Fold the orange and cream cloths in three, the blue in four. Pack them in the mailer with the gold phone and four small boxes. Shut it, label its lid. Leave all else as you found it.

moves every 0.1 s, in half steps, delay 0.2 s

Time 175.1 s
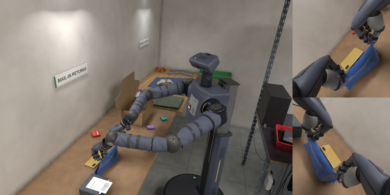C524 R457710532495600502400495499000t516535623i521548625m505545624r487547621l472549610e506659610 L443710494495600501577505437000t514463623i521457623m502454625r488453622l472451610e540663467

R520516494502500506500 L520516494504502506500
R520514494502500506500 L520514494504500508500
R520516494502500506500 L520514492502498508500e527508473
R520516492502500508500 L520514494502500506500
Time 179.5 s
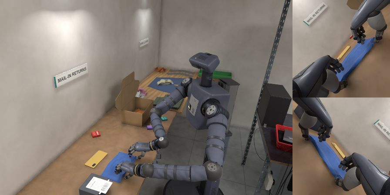C524 R488730521455588516411455495032t515523624i521570626m504570625r487571621l473573609e524691595 L474730483456588515567544440032t515477624i521430625m504430625r487430622l472427610e586682442

L502496500
R502496500t500498500i500502500m500502500r500502500l500502500 L504494500t500501500i500498500m500498500r500498500l500498500
R506486498 L506486498
R512476496 L510478498
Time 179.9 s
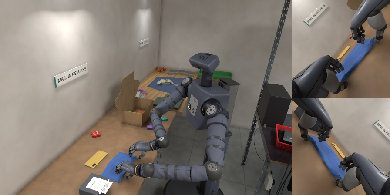C524 R489730521455588515411455495032t515523624i521570626m504571625r487571621l472573609e524691595 L475730483456588515567544440033t515478624i521430625m504430625r487429622l472427610e586682442

R514472496 L514472496
R514474496 L514472496
R508484498 L508482498
hold
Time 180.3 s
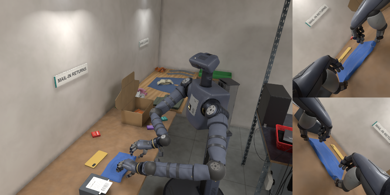C524 R491724520455588515411455495036t515521624i521572626m504572625r487573621l472575609e524690594 L477724482456588515567544440036t515478624i521428625m504428625r487428622l472425610e589678440

hold
hold
R500498500
R498484504498500492500i500501500l500501500 L496486500498500494500t500501500m500499500r500499500l500499500
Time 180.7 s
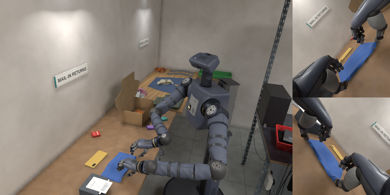C524 R492724520455588515411455495036t515521624i521572626m504572625r487573621l472575609e524689594 L478724482456588515567544440036t515478624i521428625m504428625r487428622l472425610e589677439

R492462510494500480500e478480516 L492462500496502482500e472460491
R484446514489500474500t500499500m500501500r500501500e464460523 L488444498491502472500i500499500
R482442516489500470500e456446525 L486440496489500470500
R486440516489500470500i500501500m500501500r500501500l500501500e457438527 L486440496489498470500t500501500i500499500m500499500r500499500l500499500
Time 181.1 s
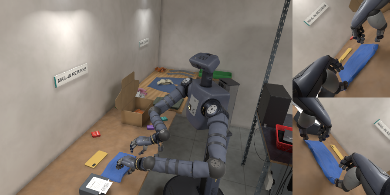C524 R490717521466593511406466497037t515521624i521573626m504573625r487573621l472575609e520685597 L477717482467593513571534438037t515479624i521428625m504427625r487427622l472425610e584671438

R488440514489500470500t500499500e461436527 L488440496489498470500
R486440514489500470500t500499500m500501500r500501500l500501500e469446527 L488440496489500470500t500501500i500499500r500499500l500499500
R484442516489500470500e476458524 L488440496489502470500
R488454512492500476500e484470518 L490454498494500476500
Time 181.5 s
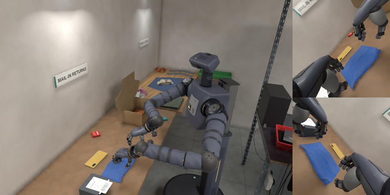C524 R489706524485599505401485499038t515520624i521574626m504574626r487574622l472576609e513675601 L475706481485599506576515437039t514480624i521427625m504426625r487426622l472424610e576665439

Re492482508 L496478502
R502496500
hold
hold
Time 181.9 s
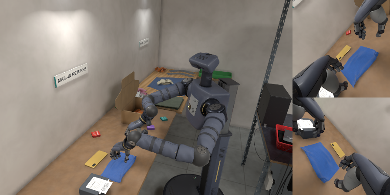C524 R487698526498600500400498499039t515520624i521574626m504574626r487575622l472576609e509668605 L474698480499600502577502437039t514480624i521426625m504426625r487426622l472424610e567660442

hold
hold
R498502502 L498500500
hold
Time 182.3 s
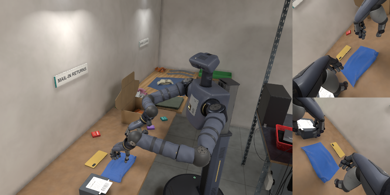C524 R487698526498600500400498499039t515520624i521574626m504574626r487575622l472576609e509668605 L474699480498600502577502437039t514480624i521426625m504426625r487426622l472424610e567660442

hold
L500500502
hold
L504496498498498500500
L520476478500486502500
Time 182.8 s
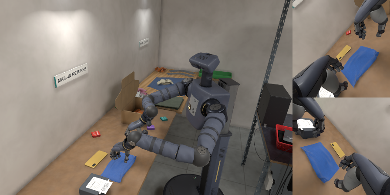C524 R487699526498600500400498499039t515520624i521574626m504574626r487575622l472576609e509668605 L473699480498600502577503437039t514480624i521426625m504426625r487426622l472424610e567660442

L539452457500470506500
L549442447500464510500
L551440449500462510500
L547442449502462508500
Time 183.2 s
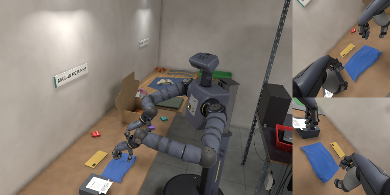C524 R487699526498600500400498499039t515520624i521574626m504574626r487575622l472576609e509668605 L480690473494600501587506452039t514480624i521426625m504426625r487426622l472424610e578656436

L545442449502464508500
L547444449500464506500
L547442449500462506500
L547442449500462508500
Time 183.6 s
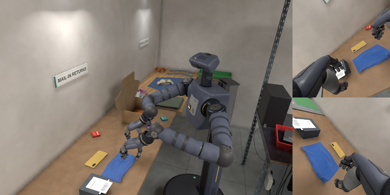C524 R487699526498600500400498499039t515520624i521574626m504574626r487575622l472576609e509668605 L490678461488599499597512478039t514480624i521426625m504426625r487426622l472424610e593650431

L547442449500464508500
L547444449502464508500
L547444449502462508500
L547444449500462508500
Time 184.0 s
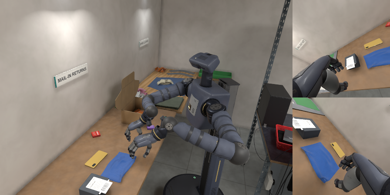C524 R487699526498600500400498499039t515520624i521574626m504574626r487575622l472576609e509668605 L500665450482598496598518506039t514480624i521426625m504426625r487426622l472424610e606645430

L547442449500464508500
L547442449500464506500
L549444451500464506500
L563458459498464506500
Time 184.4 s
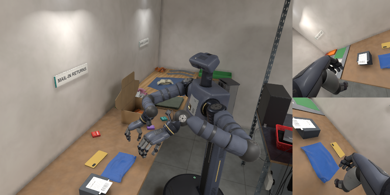C524 R487699526498600500400498499039t515520624i521574626m504574626r487575622l472576609e509668605 L510653438478597491591524533039t514480624i521426625m504426625r487426622l472424610e616641431

L581472466494462504500
L591476472492462502500
L591476472492464502500e560496517
L589478470494464502500e558496521
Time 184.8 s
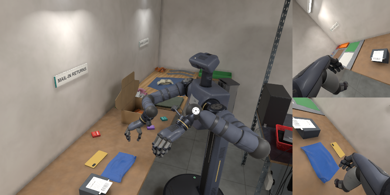C524 R487699526498600500400498499039t515520624i521574626m504574626r487575622l472576609e509668605 L524646431478596483580528553039t514480624i521426625m504426625r487426622l472424610e625639432

L587478470494464502500e556492523
L589478470492464500500e554496523
L591476470492464502500
L589478472494464502500
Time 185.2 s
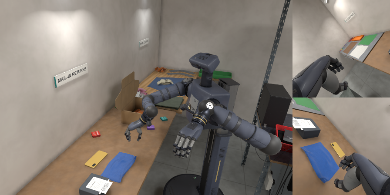C524 R487699526498600500400498499039t515520624i521574626m504574626r487575622l472576609e509668605 L546640423482594471559534573039t514480624i521426625m504426625r487426622l472424610e641637438

L587478470494464502500
L587478470494462502500
L589476470494462502500
L589476470492464502500
